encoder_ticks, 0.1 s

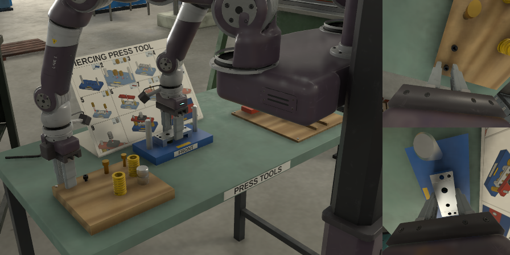R joints -29 71 21 61 -1 26 123, 466 38 23, 1 0 -100, 100 -5 1, 44. L joints 29 73 12 75 0 21 65, 445 404 21, -1 0 -100, -100 -8 1, 25. Torso joints 885. Base. Camera -466 813 594, 67 -61 -42, -68 -73 -2
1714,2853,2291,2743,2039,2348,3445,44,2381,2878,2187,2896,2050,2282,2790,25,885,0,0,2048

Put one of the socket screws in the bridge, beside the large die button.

1713,2849,2292,2747,2042,2348,3439,33,2381,2880,2186,2894,2051,2284,2789,0,885,0,0,2048
